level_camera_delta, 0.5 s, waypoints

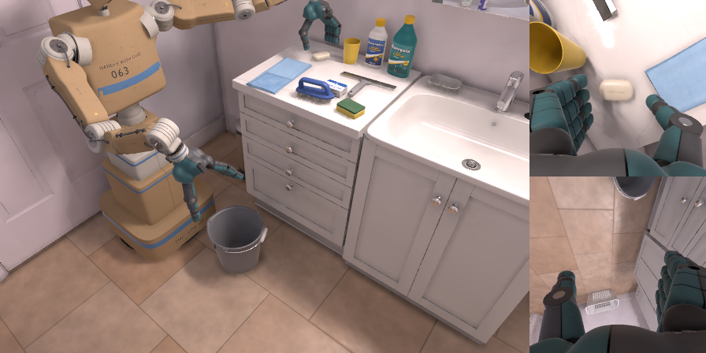R -199 884 891, 43 90 1, 57 -27 78, 156, tips 0 -96 181, 43 93 184, 14 93 184, -14 93 184, -43 93 184. L 230 741 1727, 14 98 -15, -91 7 -40, 105, tips 0 68 180, 43 -64 183, 14 -64 183, -14 -64 183, -43 -64 183. Camera 1710, -2 68 74, 100 3 0

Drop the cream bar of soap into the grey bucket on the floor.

R500500500t500500500i500500500m500500500r500500500l500500500 L511562502502499502501t500500500i500500500m500500500r500500500l500500500
